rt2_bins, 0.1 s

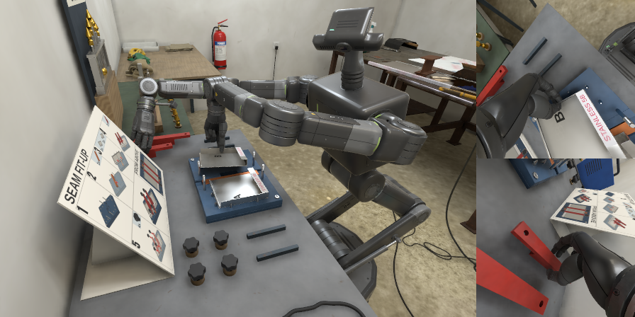R 739 -255 842, 40 0 -92, -7 100 -3, 35, tips 15 22 124, 23 71 125, 6 71 125, -10 41 66, -21 39 59. L 464 -136 859, 8 54 -84, 8 84 54, 0, tips 13 -41 124, 22 -52 124, 9 -53 125, -11 -42 56, -22 -42 51. Base. Camera 677 658 1353, -28 -79 -55, -95 32 2

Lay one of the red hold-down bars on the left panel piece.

0 128 128 128 128 128 128 179 128 129 128 128 126 128 128 126 128 128 128 128 128 128 128 128 128 126 128 128 128 255 128 128 128 128 128 128 128 128 128 128 128 128 128 128 128 128 128 128
